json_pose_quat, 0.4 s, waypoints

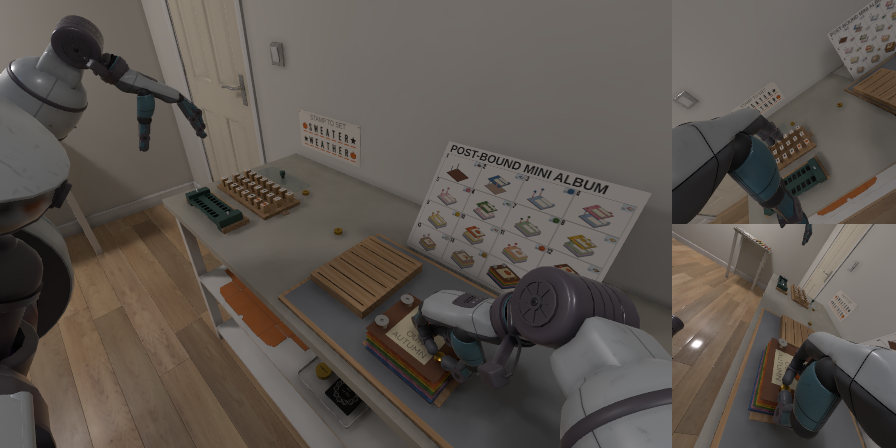R 614 -223 865, 1 3 -100, 21 98 4, 3, tips 24 41 134, 27 72 136, 9 56 78. L 490 527 1084, 0 0 -100, -100 0 0, 119, tips 21 14 152, 30 -130 154, 6 -130 154. Base. Camera 279 -374 1353, 53 65 -55, 76 -65 -3
{"right": {"position": [0.614, -0.223, 0.865], "rotation": [0.004, 0.105, 0.994, 0.018], "gripper": 0.003, "thumb": [0.024, 0.041, 0.134], "index": [0.027, 0.072, 0.136], "middle": [0.009, 0.056, 0.078]}, "left": {"position": [0.490, 0.527, 1.084], "rotation": [0.000, -0.707, 0.707, 0.000], "gripper": 0.119, "thumb": [0.021, 0.014, 0.152], "index": [0.030, -0.130, 0.154], "middle": [0.006, -0.130, 0.154]}, "base": [0.000, 0.000, 0.000]}

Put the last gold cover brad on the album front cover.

{"right": {"position": [0.616, -0.223, 0.857], "rotation": [0.005, 0.104, 0.994, 0.019], "gripper": 0.000, "thumb": [0.024, 0.046, 0.132], "index": [0.028, 0.066, 0.133], "middle": [0.009, 0.056, 0.079]}, "left": {"position": [0.490, 0.527, 1.083]}}
